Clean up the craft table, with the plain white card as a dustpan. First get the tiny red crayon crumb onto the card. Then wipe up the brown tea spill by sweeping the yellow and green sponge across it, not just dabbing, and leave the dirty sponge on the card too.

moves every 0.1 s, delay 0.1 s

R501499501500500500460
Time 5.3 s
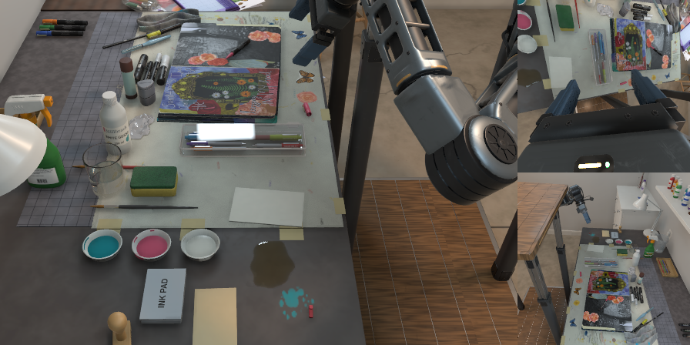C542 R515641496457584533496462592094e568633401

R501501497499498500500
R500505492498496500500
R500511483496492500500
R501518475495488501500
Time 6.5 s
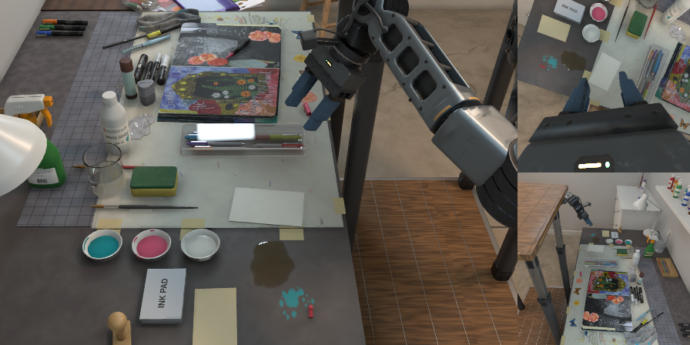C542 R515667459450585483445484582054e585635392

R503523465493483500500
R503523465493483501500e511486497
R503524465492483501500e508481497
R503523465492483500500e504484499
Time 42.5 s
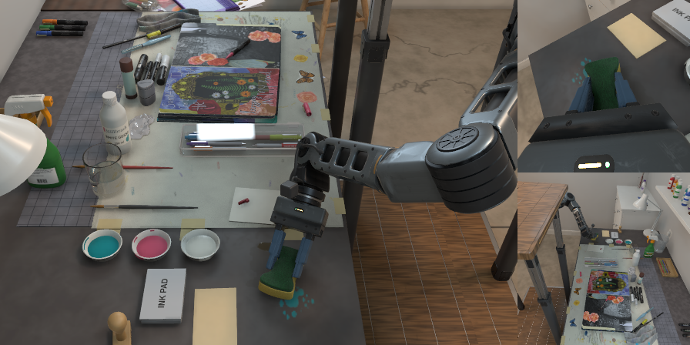C542 R509719421469560426408499538040e569637401

R516500521e494505504
R507500527
R492501525
R479500519
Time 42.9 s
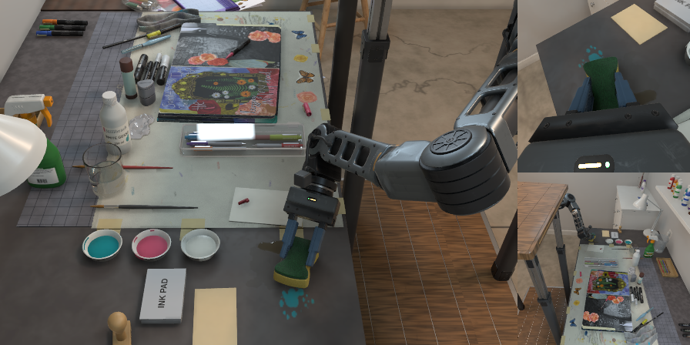C542 R512719430470560425407500538040e565639404

R472500516
R471500514
R470500513
R471500513
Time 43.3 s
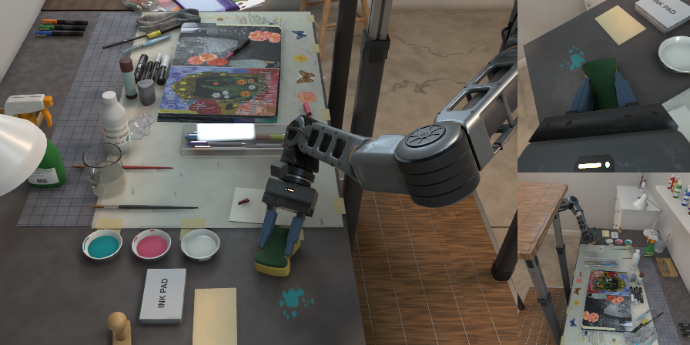C542 R499719436471560425407501537040e557642410

R477500511
R484500508
R491500505
hold
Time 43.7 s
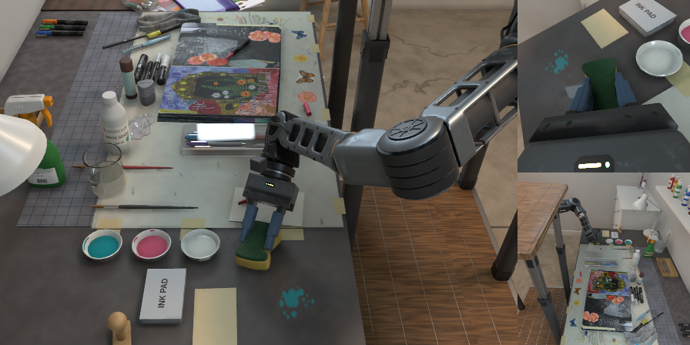C542 R494719438471560425407501537040e554643414

hold
hold
R499491502e500491499
R499481504501503500500e497475501
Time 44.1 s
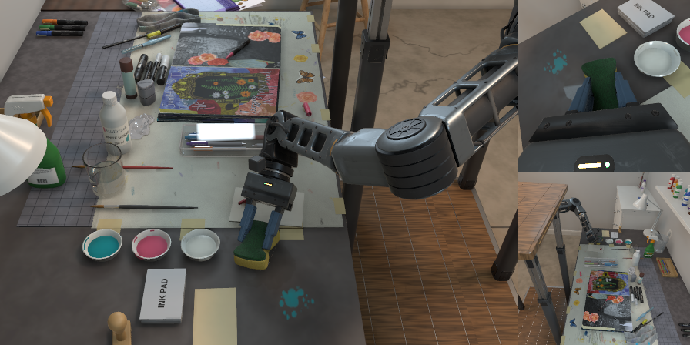C542 R493718438470560426407501538040e553641414

R500473507501508500500
R502470510500513500500e504462496
R504479512500516500500
R504490514500518499500
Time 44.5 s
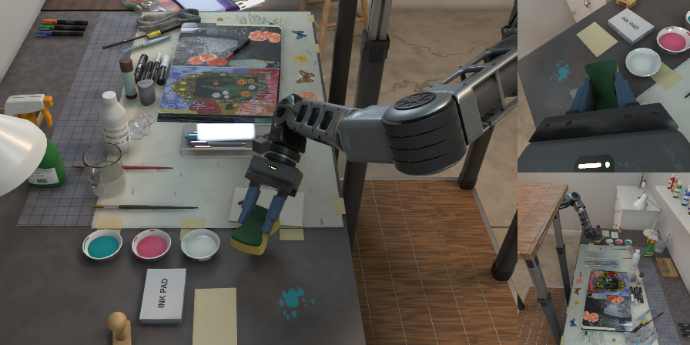C542 R494708442458560432415501553040e554627413

R504497514501518499500
R504498516501519499500
R505499515501519500500e513497490
R505498515500519500500
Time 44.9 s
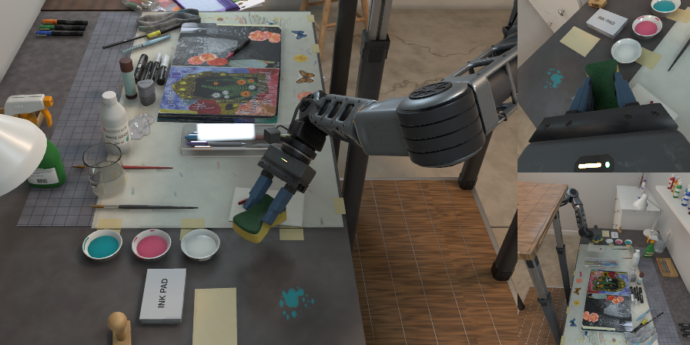C542 R496708448442562447433501574040e559624409

R505498516500519500500
R505498516501518499500
R505499516501518499500
R505498516500518500500e511489493
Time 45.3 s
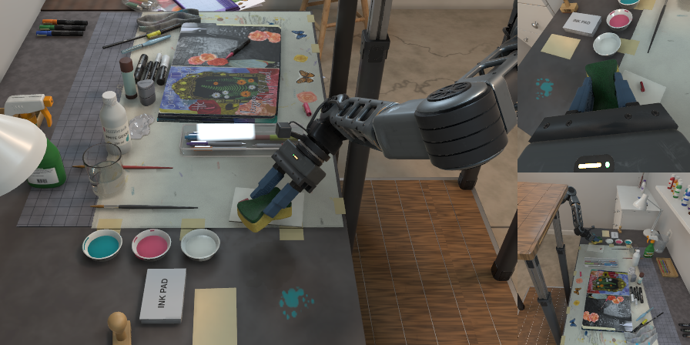C542 R498708454431563465455501589040e564621405

R505499515500517500500
R506500514501516499500e527520479
R506500513501514499500
R505500510501511499500
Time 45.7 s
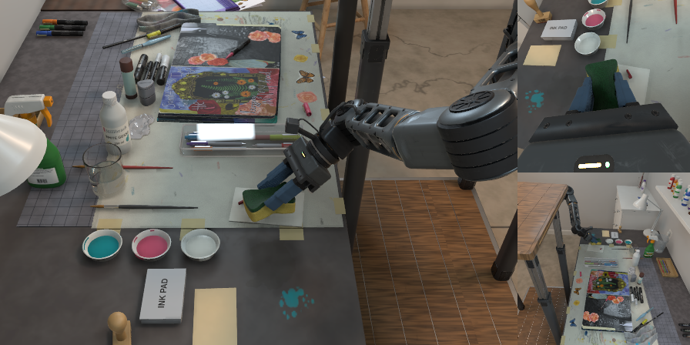C542 R500709461425564484480501598040e572624399

R501497506500508500500
R501496503500506501500e555589474
R503496504500506501500e574633480
R503496505500508501500e557595491
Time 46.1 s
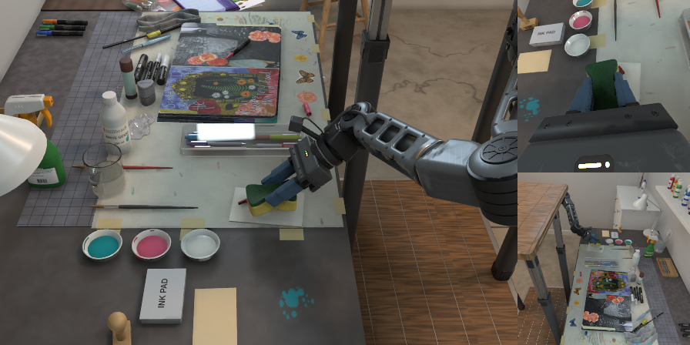C542 R501709463424565490488501599040e587648392

R504497509500513501500
R505502514500515500500
R505511513500513500500
R504519509501510500500
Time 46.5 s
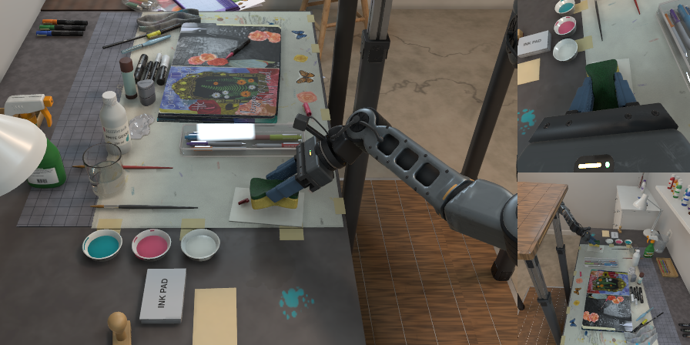C542 R503712468424565506509501600040e597657391

R503518505501506500500e516523502
R501513502e516530505
R500506502e509522505
R500501500e503508503
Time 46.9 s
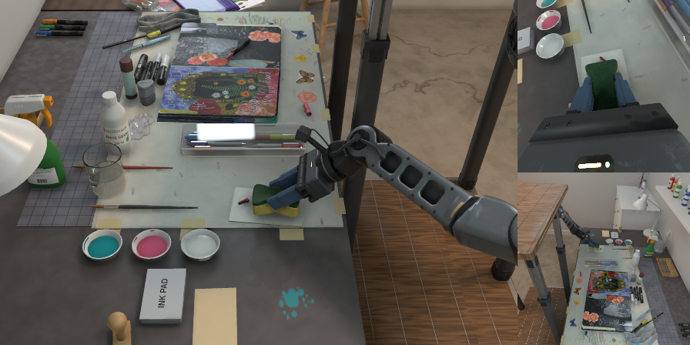C542 R504717468424564509512500599040e602667392

hold
hold
hold
hold
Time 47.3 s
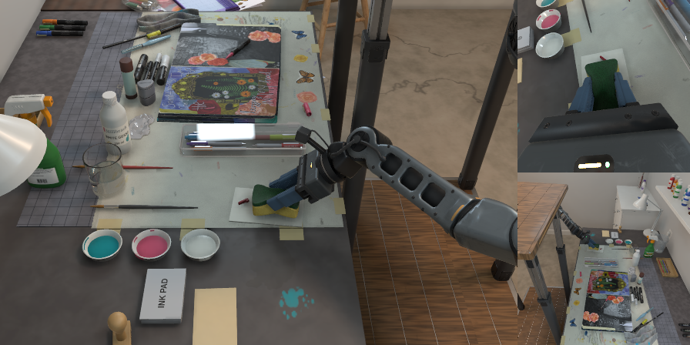C542 R504717468424565509512500599040e602667392

hold
R500500500
hold
hold
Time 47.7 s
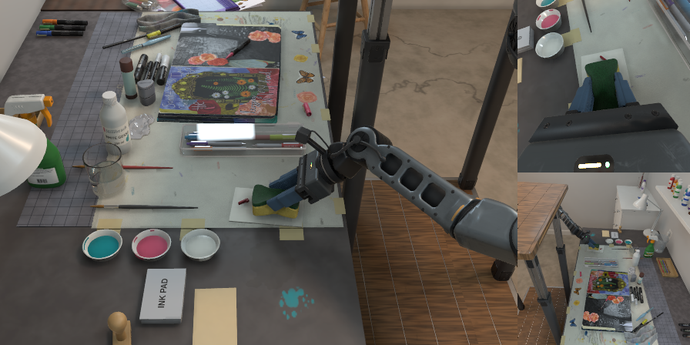C542 R504717468424564509512500599040e602667392

R500499501499500500540
R500498501499500500540
R500498501500500500540
R500498501500500500540
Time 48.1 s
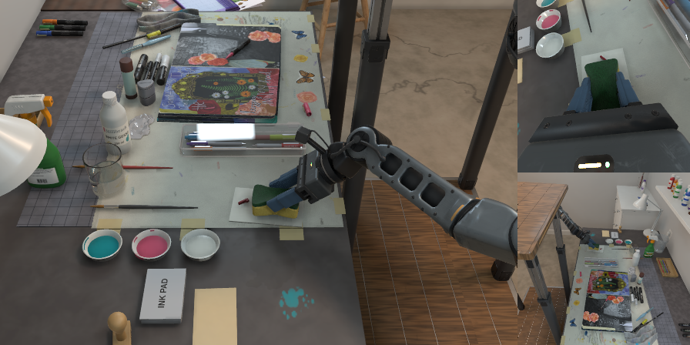C542 R503717468424565509512500599061e602667392

R500497501500500500532
hold
R500497500
R500497500
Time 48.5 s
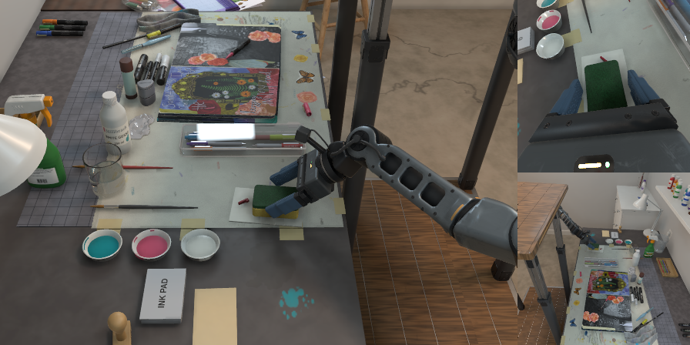C542 R503716468424565509512500599088e602667392

R501495501
R503488501
R505479501
R509467500e501477493
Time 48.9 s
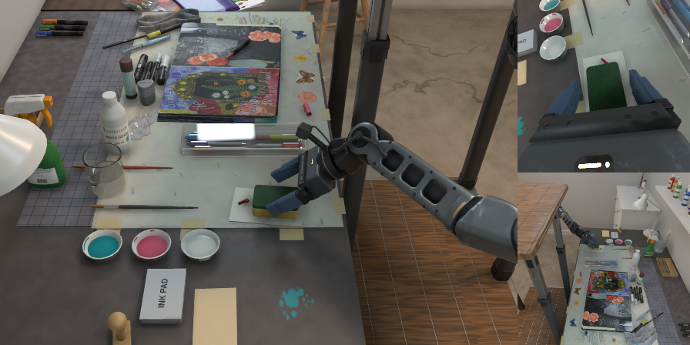C542 R504712468424564509512500599088e602664391

R513459499e503467490
R515458499
R514463499
R511473500
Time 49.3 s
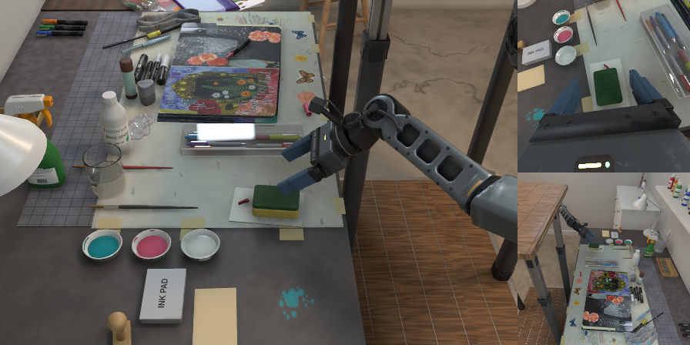C542 R510695467424565509512500599088e605651387

R507482500
R503490501e501490498
R501496501
hold
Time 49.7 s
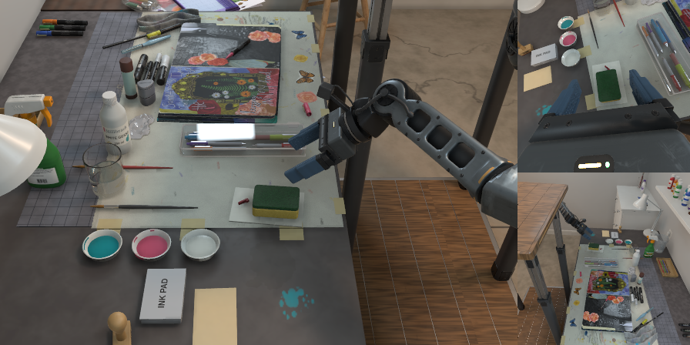C542 R512691467424565509512500599088e605647387

hold
hold
hold
hold
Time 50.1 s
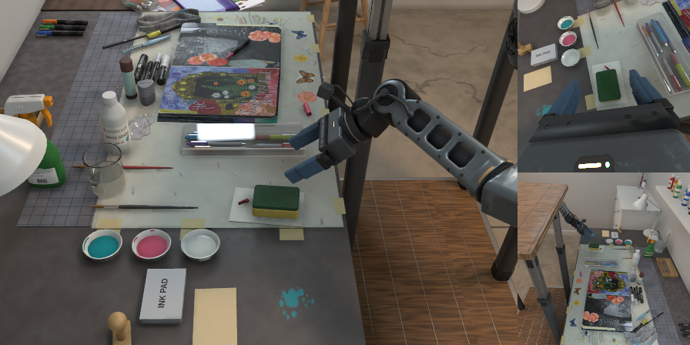C542 R512691467424565509512500599088e605647387

hold
hold
hold
hold
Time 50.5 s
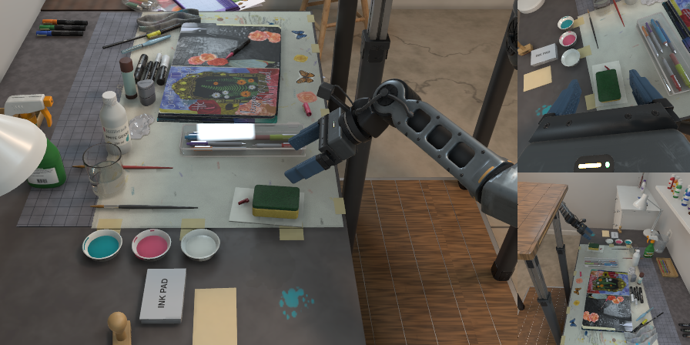C542 R512691467424565509512500599088e605647387

hold
hold
hold
hold
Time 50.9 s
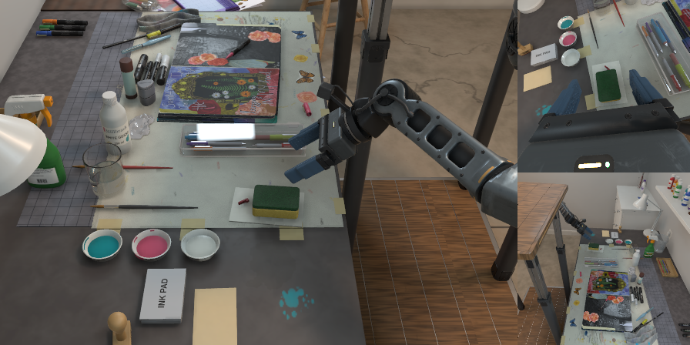C542 R512691467424565509512500599088e605647387

hold
hold
hold
hold
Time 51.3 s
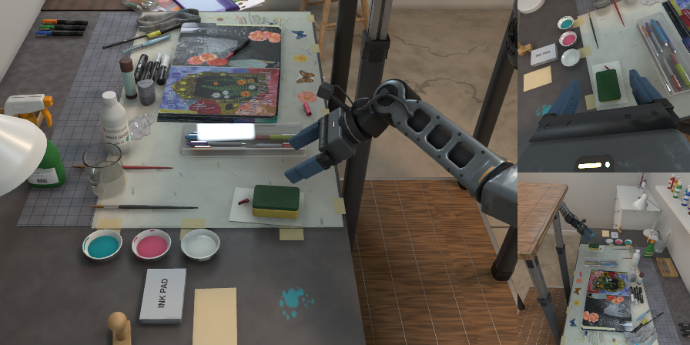C542 R512691467424565509512500599088e605647387

done
